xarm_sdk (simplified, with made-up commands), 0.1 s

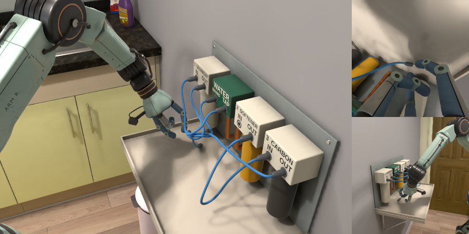R 481 331 907, 45 -35 -82, 34 92 -20, 31, tips 0 29 102, 18 10 146, -18 10 147. Camera 270 -487 1564, 20 79 -58, 97 -26 -2
arm.set_servo_cartesian([480.6, 330.8, 907.3, -166.4, 32.2, 166.9])
arm.set_gripper_position(186)
arm.move_thumb(0.0, 28.6, 102.1)
arm.move_index(18.3, 10.3, 146.4)
arm.move_middle(-18.3, 10.4, 146.7)

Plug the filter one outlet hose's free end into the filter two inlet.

arm.set_servo_cartesian([515.8, 334.8, 895.3, -165.8, 32.1, 168.2])
arm.set_gripper_position(184)
arm.move_thumb(0.0, 28.3, 101.7)
arm.move_index(18.9, 9.5, 145.8)
arm.move_middle(-18.7, 10.2, 146.5)
